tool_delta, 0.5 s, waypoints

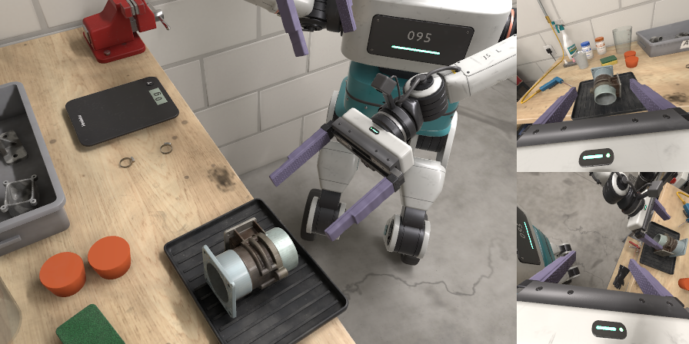R 119 452 756, 31 86 -41, -70 -8 -71, 128. L 68 557 456, -76 36 -54, -55 8 83, 128. Camera 684, 0 73 68, 100 0 0

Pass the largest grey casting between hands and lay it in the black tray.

done
